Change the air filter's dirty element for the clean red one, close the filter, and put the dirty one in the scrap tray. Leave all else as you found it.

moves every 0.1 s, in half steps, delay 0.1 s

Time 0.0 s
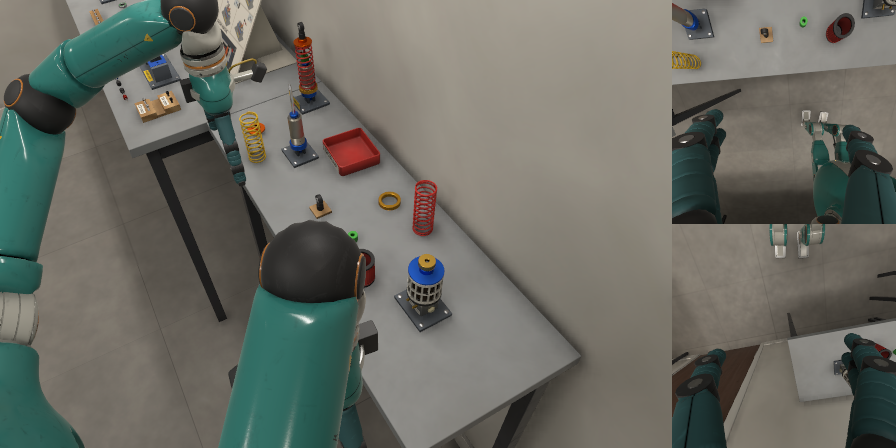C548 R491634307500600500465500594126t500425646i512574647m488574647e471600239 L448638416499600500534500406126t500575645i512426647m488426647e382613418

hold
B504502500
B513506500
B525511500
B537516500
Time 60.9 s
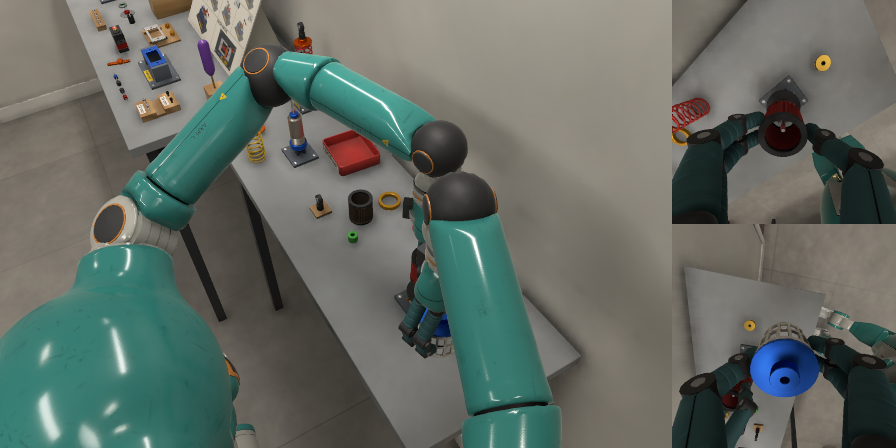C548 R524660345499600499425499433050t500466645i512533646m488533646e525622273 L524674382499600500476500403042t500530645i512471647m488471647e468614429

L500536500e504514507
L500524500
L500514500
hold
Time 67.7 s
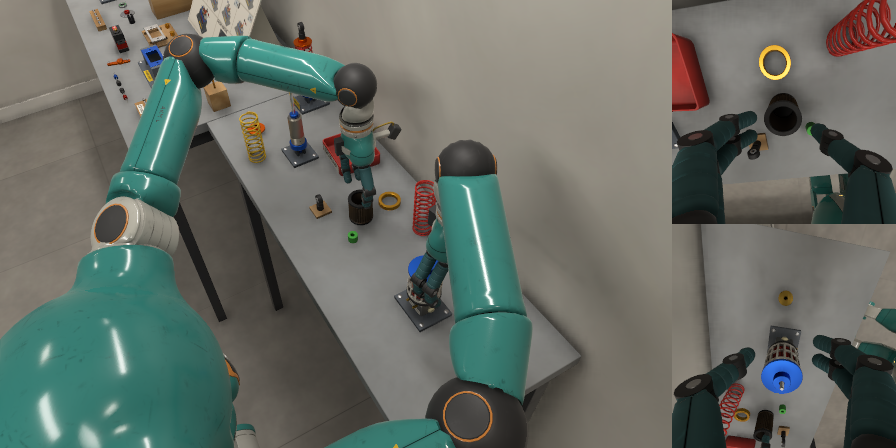C548 R533674370500600500424500435063t500459646i512540647m488539646e525629297 L499685437499600500530500405060t500539645i512462647m488462647e429624460

R524578461500506500500e516530458
R514570479
R505552490
R501532499
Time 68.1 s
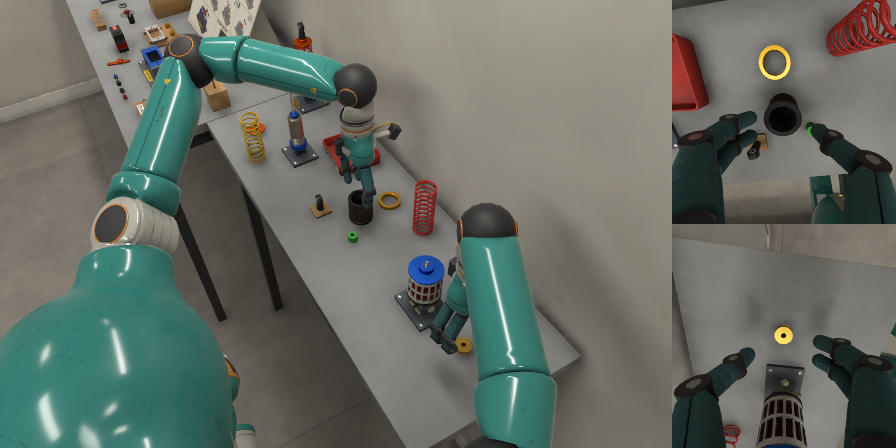C548 R539691361500600500421500438063t500459646i512540647m488539646e530636287 L499685437499600500530500405060t500539645i512462647m488462647e429624460

R500514500
hold
R500500500
hold
hold
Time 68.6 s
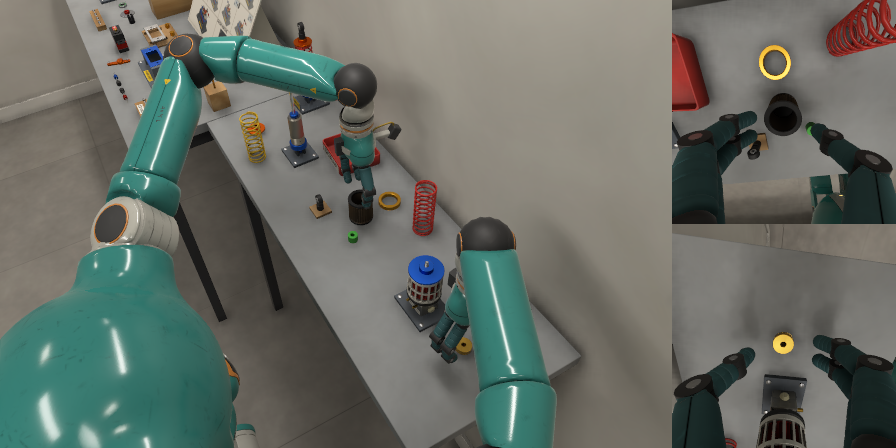C548 R539695361500600500421500438063t500459646i512540647m488539646e530638286 L499685437499600500530500405060t500539645i512462647m488462647e429624460

R501508501t500508500i500492500m500492500
R503516503t500512500i500488500m500488500
R503522503t500512500i500488500m500488500
R501524501t500502500i500498500m500498500
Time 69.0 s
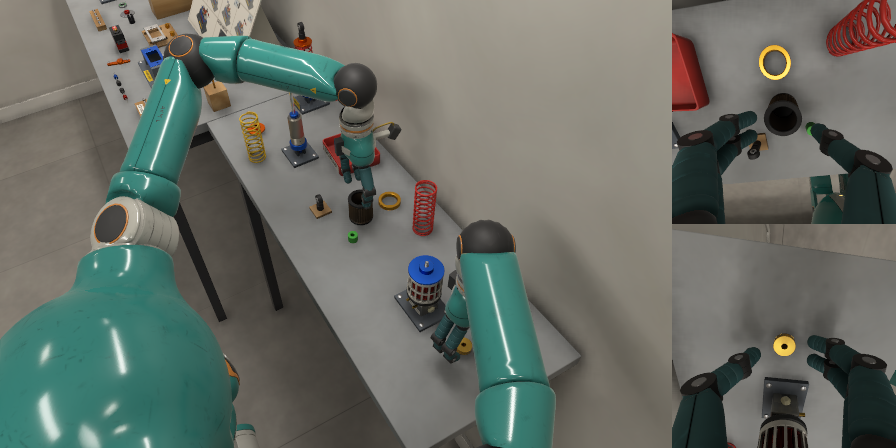C548 R539698361500600500421500438047t500467646i512531647m488531647e530639286 L499685437499600500530500405060t500539645i512462647m488462647e429624460

R500520500t500507498i500494499m500494499
R500516500t500502500i500498500m500499500
Rt500508498i500494499m500494499
Rt500501500i500498500m500498500
